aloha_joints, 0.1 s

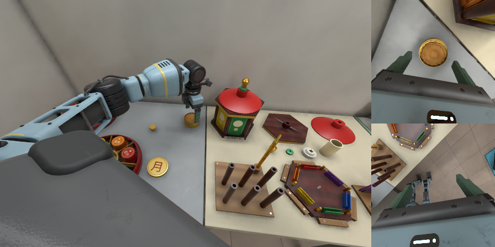R joints 131 64 -85 124 -73 102 -119, 389 -290 282, 1 1 -100, 0 -100 -1, 110. L joints 96 36 -72 64 74 -90 -9, 621 317 66, 0 0 -100, -57 -82 0, 100. Torso joints 430. Base. Head 34 46. Camera 168 45 541, 57 39 -72, 56 -83 0
[1.675, 0.627, -1.261, 1.117, 1.287, -1.563, -0.157, 0.91, 2.281, 1.124, -1.485, 2.155, -1.273, 1.778, -2.073, 1.00, 0.430, 0.000, 0.000, 0.000, 0.597, 0.804]

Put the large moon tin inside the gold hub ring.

[1.673, 0.625, -1.261, 1.114, 1.286, -1.561, -0.157, 0.91, 2.281, 1.124, -1.485, 2.155, -1.273, 1.778, -2.073, 1.00, 0.430, 0.000, 0.000, 0.000, 0.595, 0.803]
